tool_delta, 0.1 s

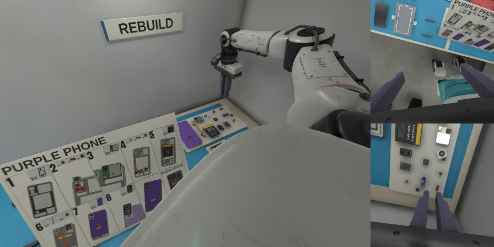R 194 440 664, 8 100 2, -51 2 86, 15. L -312 56 -57, 0 100 0, 63 0 78, 128. Base. Head -51 44. Camera 565, 0 69 72, 100 0 0

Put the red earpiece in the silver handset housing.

R490511523499499506500 L500500500500500500500 B500500500
